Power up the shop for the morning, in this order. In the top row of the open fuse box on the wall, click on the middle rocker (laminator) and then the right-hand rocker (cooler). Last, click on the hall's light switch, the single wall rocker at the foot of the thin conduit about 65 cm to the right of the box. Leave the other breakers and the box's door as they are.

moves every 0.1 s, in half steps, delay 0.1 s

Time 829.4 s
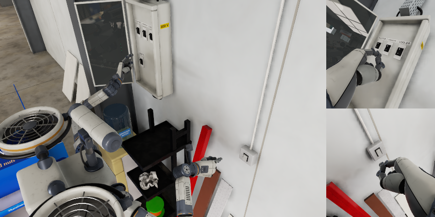C536 R542735458518553583598500479000t533578594i528606624m505540564r490538559l478538555e502734360 L450658574584508554540557428000t533422594i529391621m506460564r490462559l478463555e364709531

R513520498502500489500
R510510498502500491500
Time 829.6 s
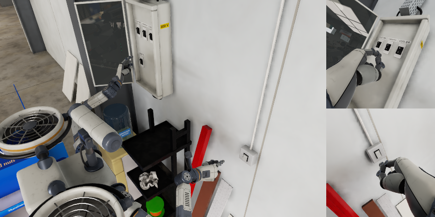C536 R544740458522550584598492479000t533578594i528606624m505540564r490538559l478538555e500735358 L450660573584508553540557428000t533422594i529391621m506460564r490462559l478463555e364709530

R510510498502500491500
R510512498501500493500
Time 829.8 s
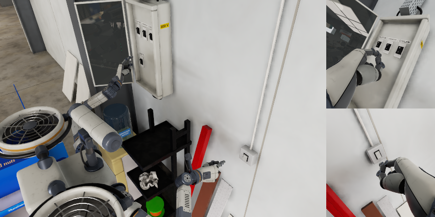C536 R545741457523549584597489480000t533578594i528606624m505540564r490538559l478538555e499736357 L450660573584508553540557428000t533422594i529391621m506460564r490462559l478463555e364709530

R502510510500496492500e498530509
R495504523501492490500e491576527
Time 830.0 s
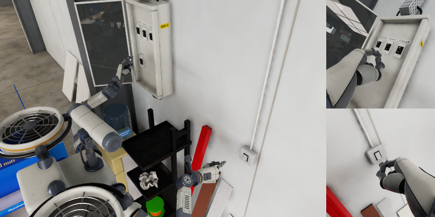C536 R546742457525548584597486480000t533578594i528606624m505540564r490538559l478538555e499736356 L450660573584508553540557428000t533422594i529391621m506460564r490462559l478463555e364709530

R505508507502498491500e472616537
R514510491504504493500e451632550
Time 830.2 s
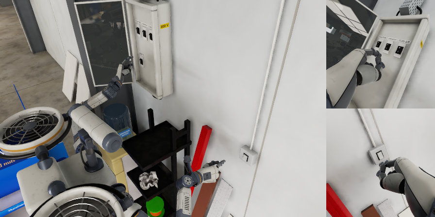C536 R546742460524546585597482483000t533578594i528606624m505540564r490538559l478538555e498744359 L450660573584509553540557428000t533422594i529391621m506460564r490462559l478463555e364710530

R511504497504502490500e441636582
R511506497e429626609
